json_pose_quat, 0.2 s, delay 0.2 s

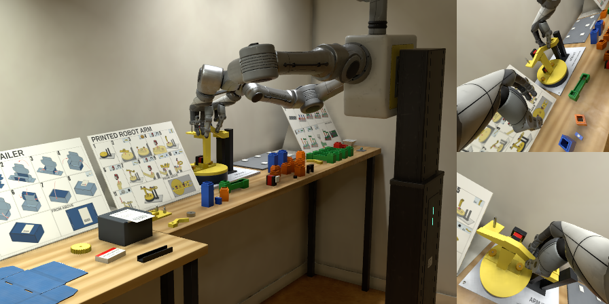R 673 133 220, 3 15 -99, 100 -2 2, 7, tips 16 37 134, 26 60 136, 7 61 135, -11 47 60. L 533 384 252, -1 0 -100, -86 52 0, 48, tips 13 -19 134, 25 -83 135, 7 -82 135, -11 -43 71. Base. Camera -759 2057 604, 57 -80 -20, -82 -58 0
{"right": {"position": [0.673, 0.133, 0.220], "rotation": [0.043, -0.711, -0.699, -0.062], "gripper": 0.007, "thumb": [0.016, 0.037, 0.134], "index": [0.026, 0.060, 0.136], "middle": [0.007, 0.061, 0.135], "ring": [-0.011, 0.047, 0.060]}, "left": {"position": [0.533, 0.384, 0.252], "rotation": [0.003, 0.492, -0.871, -0.001], "gripper": 0.048, "thumb": [0.013, -0.019, 0.134], "index": [0.025, -0.083, 0.135], "middle": [0.007, -0.082, 0.135], "ring": [-0.011, -0.043, 0.071]}, "base": [0.000, 0.000, 0.000]}

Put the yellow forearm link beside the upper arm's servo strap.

{"right": {"position": [0.673, 0.132, 0.217], "gripper": 0.010, "thumb": [0.016, 0.036, 0.134], "index": [0.026, 0.063, 0.136], "middle": [0.007, 0.062, 0.135], "ring": [-0.012, 0.046, 0.060]}}
